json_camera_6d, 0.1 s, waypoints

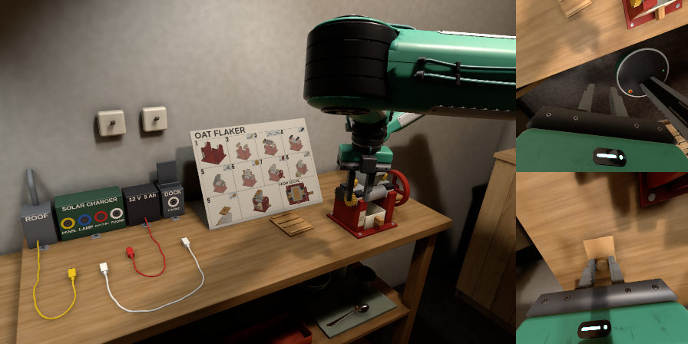R 405 50 1342, -4 92 39, -92 13 -38, 25. L 235 56 859, -4 91 41, 100 5 -1, 29. Base. Camera 1447, 3 -92 -40
{"right": {"position": [0.405, 0.050, 1.342], "rotation": [0.400, 0.374, -0.837, -0.916, 0.125, -0.382], "gripper": 0.025}, "left": {"position": [0.235, 0.056, 0.859], "rotation": [0.027, -0.409, 0.912, 0.999, 0.050, -0.007], "gripper": 0.029}, "base": [0.000, 0.000, 0.000]}

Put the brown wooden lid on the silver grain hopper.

{"right": {"position": [0.405, 0.051, 1.342], "rotation": [0.393, 0.380, -0.838, -0.919, 0.128, -0.373], "gripper": 0.014}, "left": {"position": [0.235, 0.056, 0.859], "rotation": [0.027, -0.409, 0.912, 0.999, 0.049, -0.007], "gripper": 0.029}, "base": [0.000, -0.001, 0.001]}
